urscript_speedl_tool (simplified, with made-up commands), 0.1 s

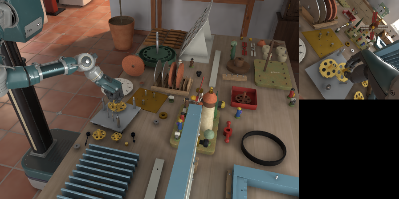R -169 713 908, -1 100 0, 100 1 -7, 5, tips 16 35 124, 23 57 125, 6 54 125, -10 43 56, -22 42 51. Base. Camera 1622, -1 62 79, 100 2 0

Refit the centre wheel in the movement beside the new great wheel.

speedl(in_tool([0.001, 0.000, 0.095, 0.00, 0.00, 0.00]), a=5)
rq_move(255)
set_thumb([0.000, 0.000, 0.000])
set_index([0.000, 0.000, 0.000])
set_middle([0.000, 0.000, 0.000])
set_ring([0.000, 0.000, 0.000])
set_little([0.000, 0.000, 0.000])
set_base([0.000, 0.000, 0.00])
